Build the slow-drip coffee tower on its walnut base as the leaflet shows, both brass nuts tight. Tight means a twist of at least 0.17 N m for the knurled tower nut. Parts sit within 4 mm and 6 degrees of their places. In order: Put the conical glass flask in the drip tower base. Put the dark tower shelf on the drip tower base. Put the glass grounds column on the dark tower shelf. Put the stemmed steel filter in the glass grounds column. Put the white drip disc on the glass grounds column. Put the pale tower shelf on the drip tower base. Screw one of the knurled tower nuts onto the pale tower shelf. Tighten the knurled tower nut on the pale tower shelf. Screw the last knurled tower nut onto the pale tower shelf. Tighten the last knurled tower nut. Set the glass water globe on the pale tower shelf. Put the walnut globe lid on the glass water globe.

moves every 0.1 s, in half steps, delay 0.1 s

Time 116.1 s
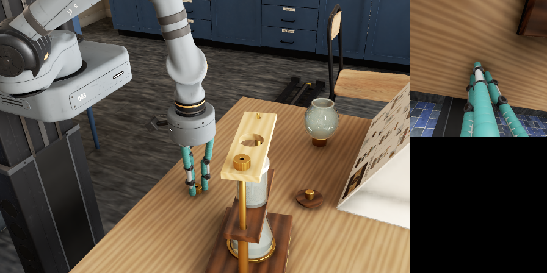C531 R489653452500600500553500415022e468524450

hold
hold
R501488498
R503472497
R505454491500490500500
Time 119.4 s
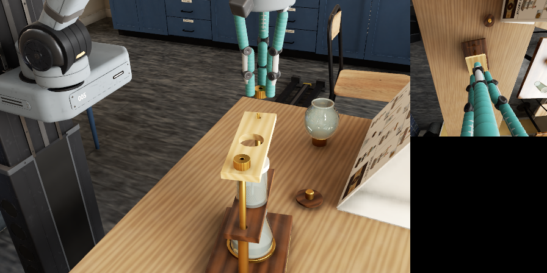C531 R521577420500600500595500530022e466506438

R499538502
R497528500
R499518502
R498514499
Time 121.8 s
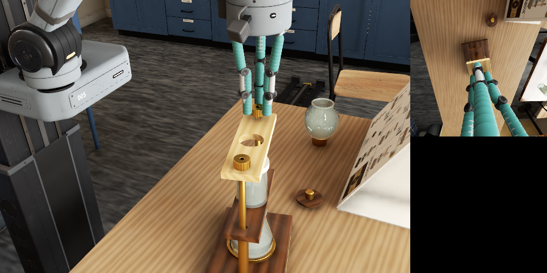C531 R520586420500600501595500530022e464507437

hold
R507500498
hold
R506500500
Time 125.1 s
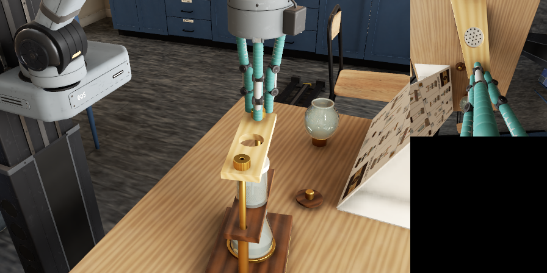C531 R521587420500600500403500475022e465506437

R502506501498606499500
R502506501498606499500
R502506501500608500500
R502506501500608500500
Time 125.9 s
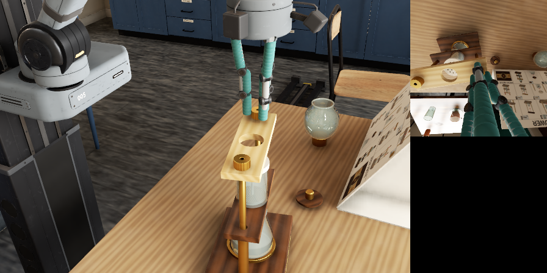C531 R521587420500600500477500597022e465506438

R502506501498608499500
R502506501498600499500
R502506501500562500500
R502506501500522500500
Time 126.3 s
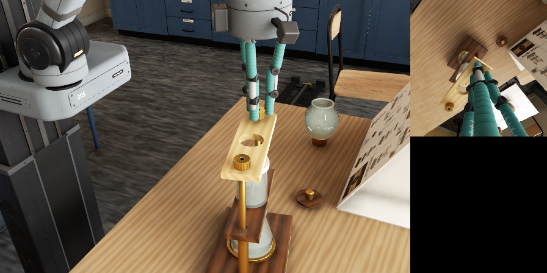C531 R521587420501600500549500587022e465505438

hold
hold
R502506501499500502510
hold
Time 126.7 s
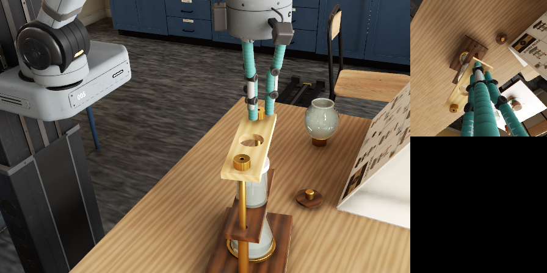C531 R521587420501600500552500585022e465505438

hold
hold
R500498500500492500500
R500498500502454501500
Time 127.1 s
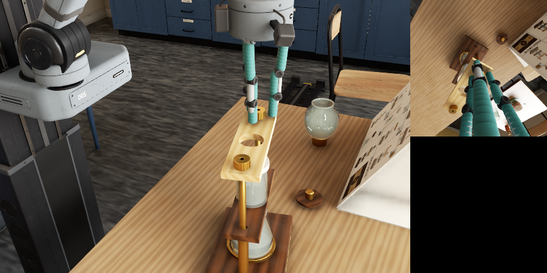C531 R521588420500600500552500586032e465505438

R500500500502414501500
R500502500500394500500
R500500500501390498500
R500498500502388501500
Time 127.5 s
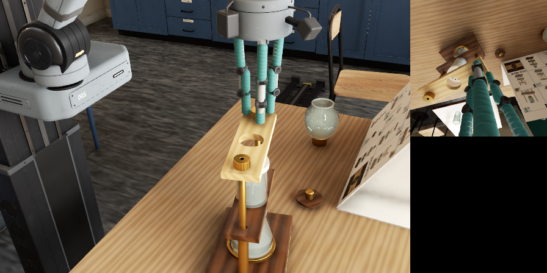C531 R521588420500600500491500600032e465505438

R498500499502388501500e498506496
R500500500502390501500
R498498499500390500500
R500498500500388500500
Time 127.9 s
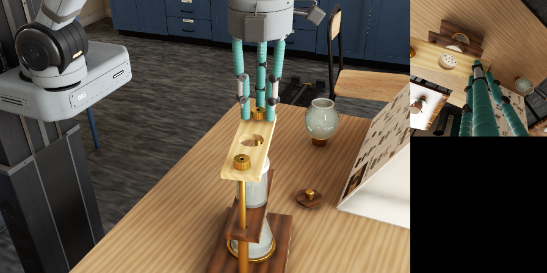C531 R521588420500600500420500560032e465506438

R502500501502390501500
R502500501502390501500
R500500500502390501500
R498500499502392501500
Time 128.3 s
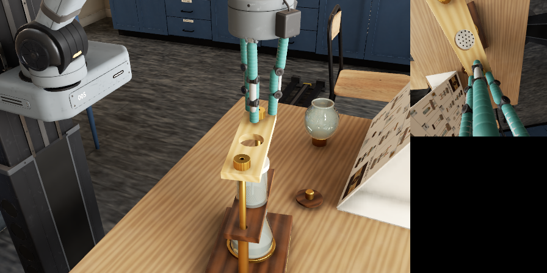C531 R521587420500600500402500481032e465506438

R500500500502390501500e497508495
R500500500502390501500
R498500499502390501500
R500500500503390500500
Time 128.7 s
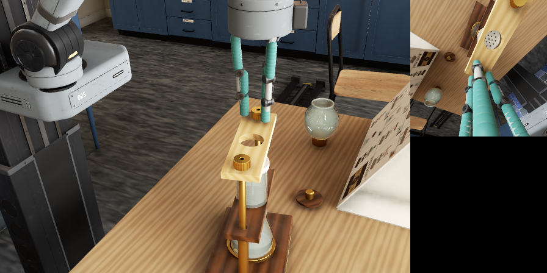C531 R521587420500600500447500415032e465507437

R502500501500388500500
R500500500500390500500
R500500500502390501500
R500500500502390501500
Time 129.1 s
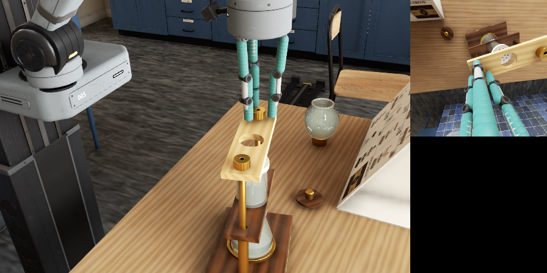C531 R521587420500600500528500404032e465507437

R500500500502390501500
R500500500500390500500
R500500500500390500500
R500500500500390500500e498508496
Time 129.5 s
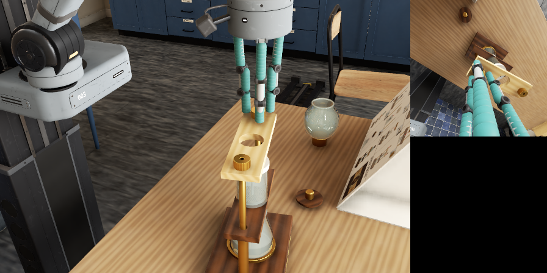C531 R521587420501600500590500456032e465507437

R500500500499390502500
R498498499502390501500
R500498500502396501500
R503500500500436500500
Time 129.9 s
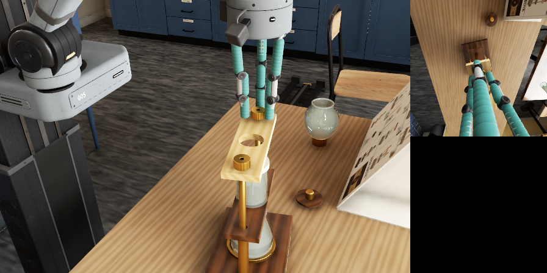C531 R521587420500600500593500536032e464508437

hold
R500500500500498500500
hold
R500500500500500500481
hold
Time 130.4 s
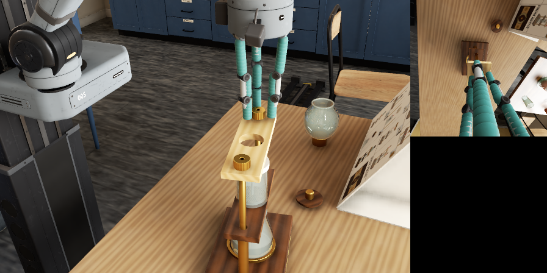C531 R521587420500600500585500553032e465508437

hold
hold
hold
hold
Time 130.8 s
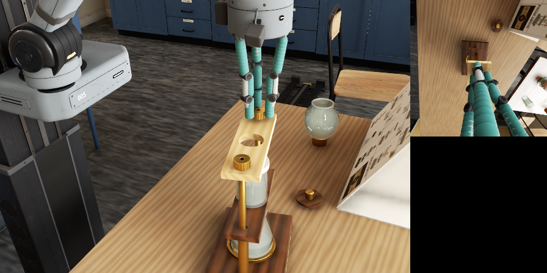C531 R521587420500600500585500553023e465508437

hold
hold
R499500502500508500500
R499500502500546500500
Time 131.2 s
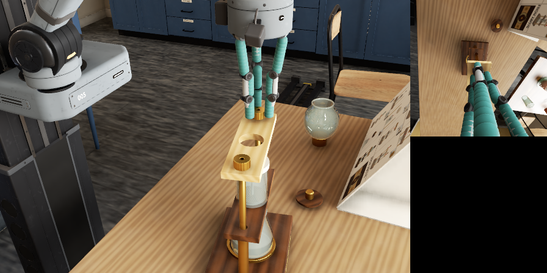C531 R521587420500600500585500553022e465508437

R499500502500588500500
R499500502500608500500
R500500503500610500500
R500500503498610499500
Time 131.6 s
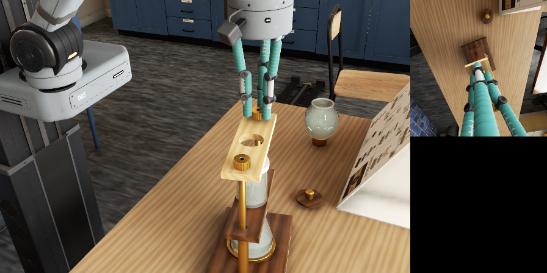C531 R521587420500600500600500501022e465507437

R500500503498610499500e498504499
R500500503500610500500
R502500501500610500500
R502500501500612500500
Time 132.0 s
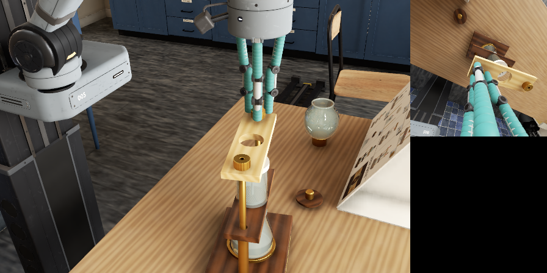C531 R521587420500600500569500427022e465508437

R502500501498610499500
R502500501498610499500
R502500501498610499500
R502500501498610499500
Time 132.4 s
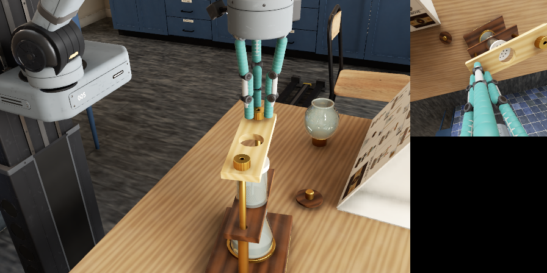C531 R521587420500600500492500400022e465507437

R502500501498612499500
R502500501498612499500e497502497
R502500501498610499500
R502500501498608499500
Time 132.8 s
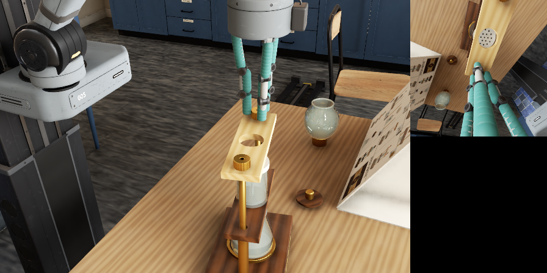C531 R521587420500600500420500439022e465507437

R502500501498610499500
R502500501498612499500
R502500501497610500500
R500500500497610500500
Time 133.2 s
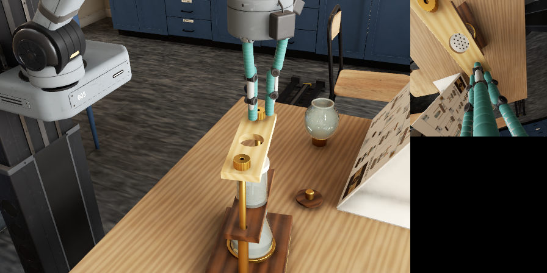C531 R521587420500600501402500518022e465506437

R500500500497610500500
R500500500498610499500
R500500500498610499500e500502500
R500500500498612499500
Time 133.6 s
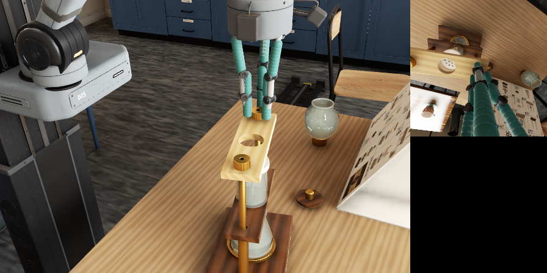C531 R521587420500600500446500584022e465506438

R500500500498612499500
R500500500499610502500
R500500500499602502500
R500500500500564500500
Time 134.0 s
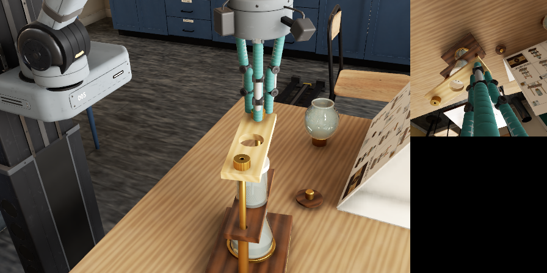C531 R521587420500600500526500597022e465506438

R500500500500524500500
hold
hold
R500500500500500500510
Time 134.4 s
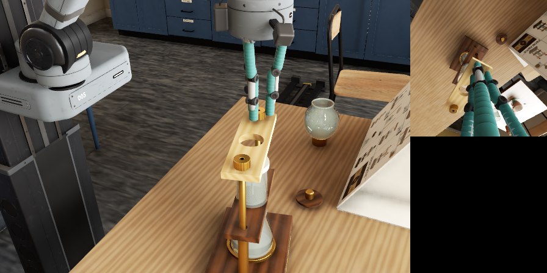C531 R521587420500600500553500585022e466505438

hold
R500500500
hold
R500500500500492500500
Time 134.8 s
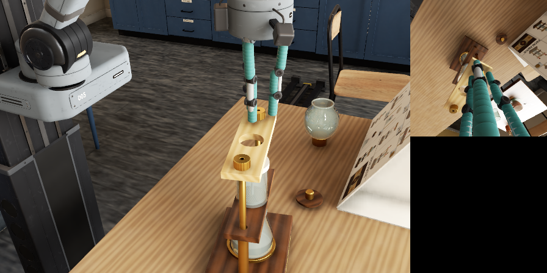C531 R521587420500600500553500585032e466505438

R500500500500454500500
R500500500500412500500
R500500500500392500500
R500500500500390500500e497506495
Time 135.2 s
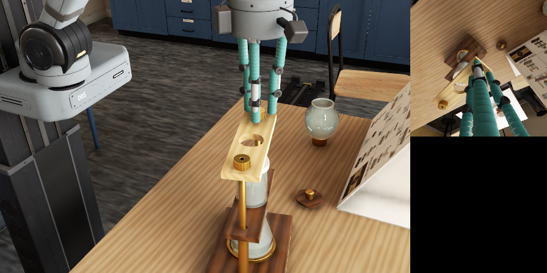C531 R521587420500600500522500598032e465505438

R500500500500390500500
R498500499502390501500
R500500500502388501500
R502500501500390500500
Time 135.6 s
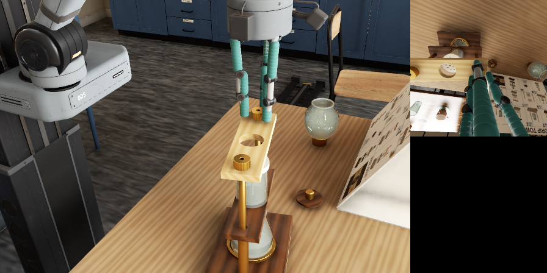C531 R521587420500600500443500582032e465506438

R502500501500390500500
R500498500502390501500
R500500500502388501500
R500500500500388500500
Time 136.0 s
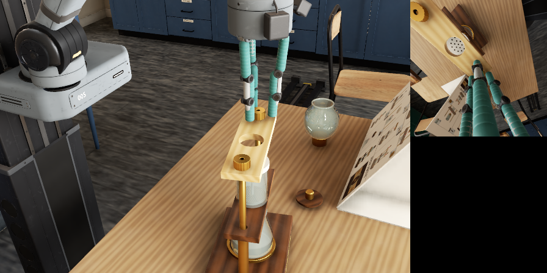C531 R521587420500600500401500513032e465506438

R500500500500390500500
R498500499502390501500e498508493
R498500499502392501500
R500500500502390501500
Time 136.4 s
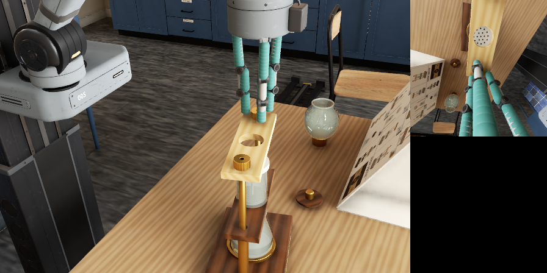C531 R521587420500600500424500435032e465507437

R502500501502388501500
R502500501502390501500
R500500500502390501500
R500500500500390500500
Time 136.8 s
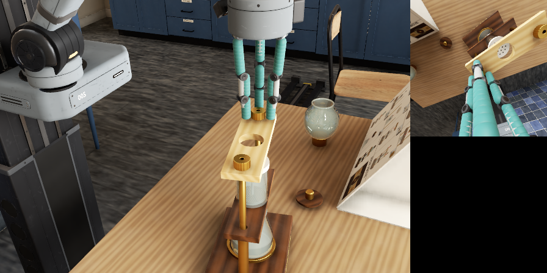C531 R521587420500600500497500400032e465507437

R500500500500390500500
R500500500502390501500
R500500500502390501500
R500502500500390500500
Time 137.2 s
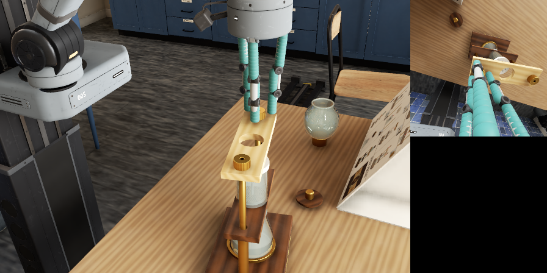C531 R521587420500600500572500430032e465507437

R498500499500390500500e498506496
R498500499499390502500
R500500500500390500500
R502500501502398501500
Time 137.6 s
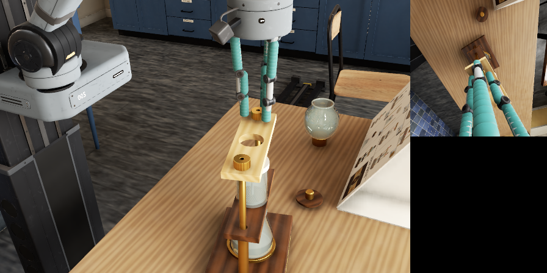C531 R521587420500600500600500506032e464508437

R500500500502436501500
R500500500500478500500
hold
hold
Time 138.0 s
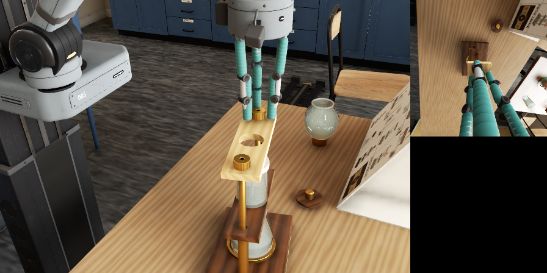C531 R521587420500600500585500553032e465508437

R500500500500500500481
hold
hold
hold
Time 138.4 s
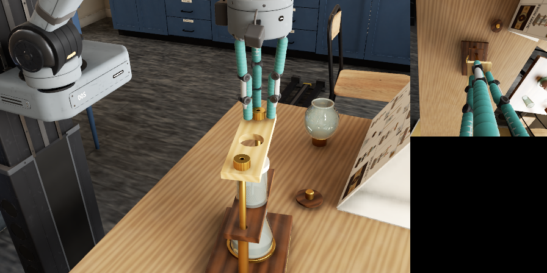C531 R521587420500600500585500553027e465508437

hold
hold
hold
hold
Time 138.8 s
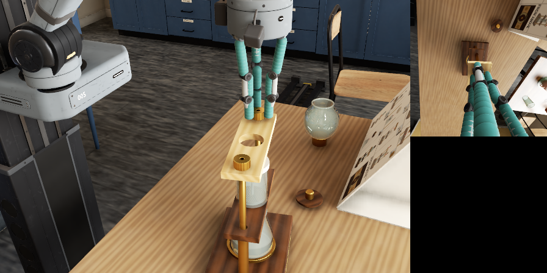C531 R521587420500600500585500552022e465508437

R502500501500524500500
R502500501500568500500
R500500500498600499500
R500500500498610499500
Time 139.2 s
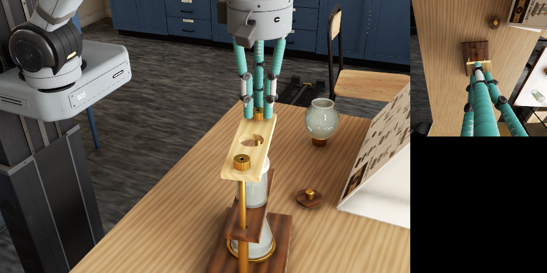C531 R521587420500600500595500531022e465507437

R500500500500612500500e503504497
R500500500500610500500
R500500500498610499500
R500500500498610499500
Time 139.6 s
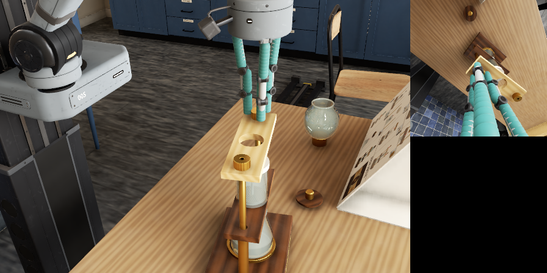C531 R521587420500600500587500451022e465508437

R500500500498612499500
R500500500500610500500
R500500500500610500500
R500500500498610499500e498502499
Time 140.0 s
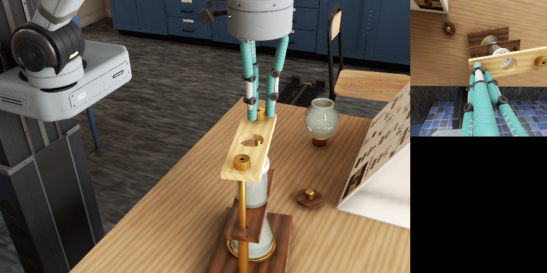C531 R521587420500600500523500403022e465507437

R500500500498612499500
R499500502498610499500
R499500502498610499500
R499500502498612499500
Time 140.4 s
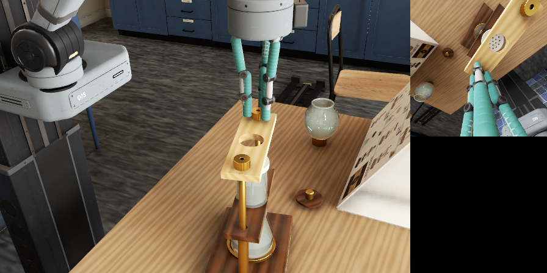C531 R521588420500600500444500417022e465507437

R500500503500610500500
R500500503500610500500
R500500503498612499500e498502499
R500500503498610499500
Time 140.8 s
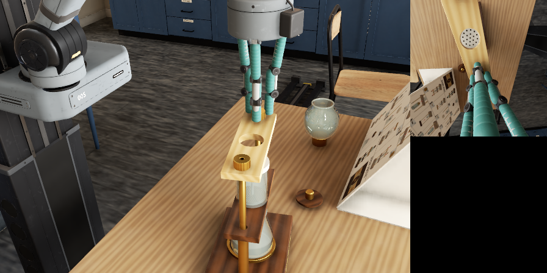C531 R521588420500600500401500486022e465506437

R502500501498610499500
R502500501500612500500
R502500501498610499500
R502500501498610499500
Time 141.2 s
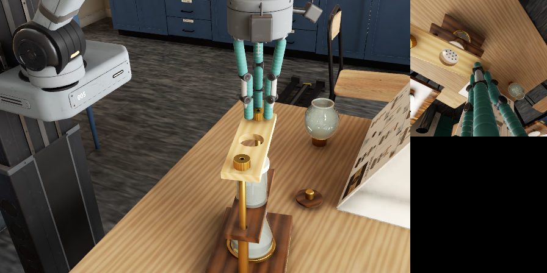C531 R521588420500600500424500564022e465506437

R502500501498610499500
R502500501498610499500
R502500501498610499500
R502500501498608499500e500502500
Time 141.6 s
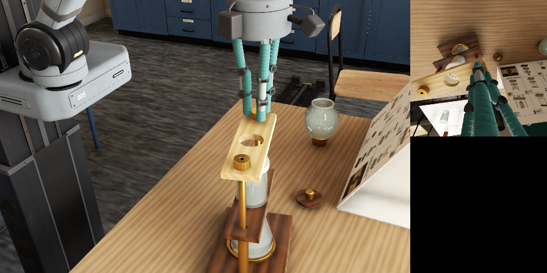C531 R521588420500600500496500600022e465505438

R502500501500586500500
R502500501500542500500
hold
hold
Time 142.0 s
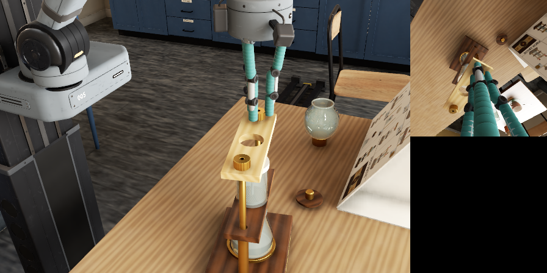C531 R521588420500600500553500585022e465506438

R502500501500498500510
hold
hold
hold
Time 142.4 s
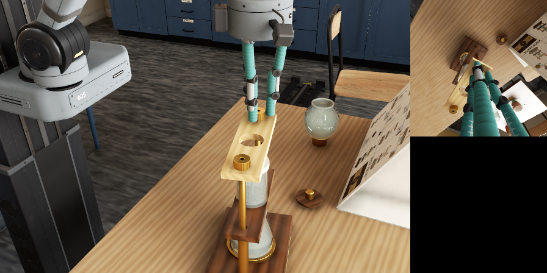C531 R521588420500600500552499585030e465506438

R498500499500494500500
R498500499500454500500
R500500500500412500500
R501500498500392500500
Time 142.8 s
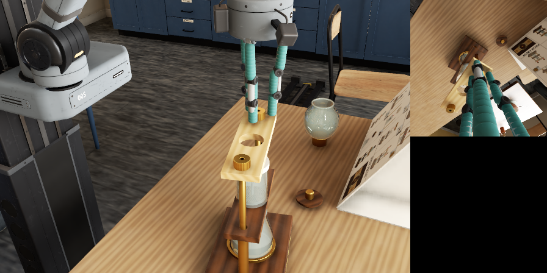C531 R521588420500600500540500592032e465506438

R501500498500390500500
R498500499500390500500
R500500500500390500500
R500500500502390501500
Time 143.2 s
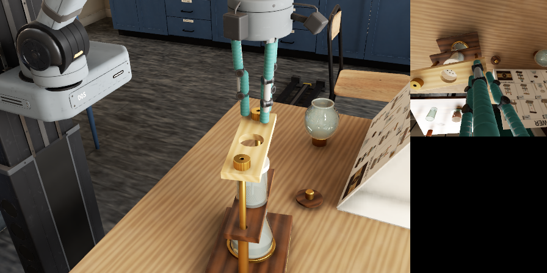C531 R521588420500600500460500592032e465506438

R500500500502390501500
R500500500500390500500e497506495
R500500500500390500500
R498500499502390501500
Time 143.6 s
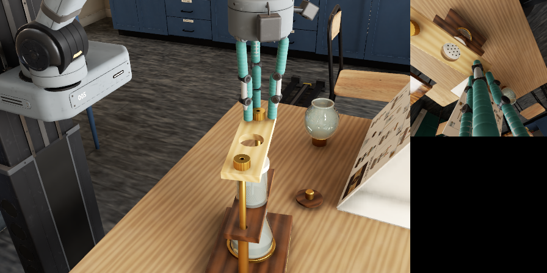C531 R521588420500600500405500532032e465506437

R500500500502390501500
R502500501502390501500
R500500500502390501500
R498500499500390500500
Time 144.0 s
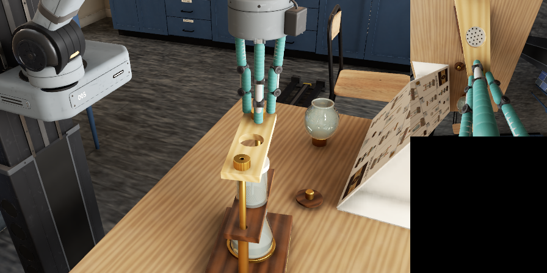C531 R521588420500600500412500452032e465507437

R500500500500388500500
R500500500502388501500
R500500500502390501500
R500500500502390501500e498508496
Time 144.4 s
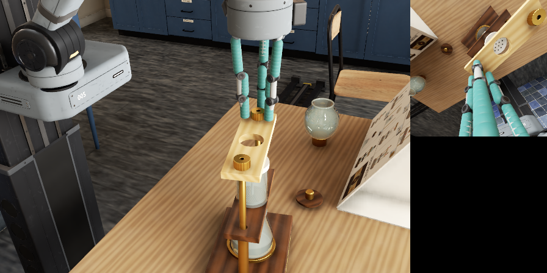C531 R521587420500600500477500403032e465507437

R500500500502390501500
R500500500502390501500
R502500501500390500500
R502500501500388500500
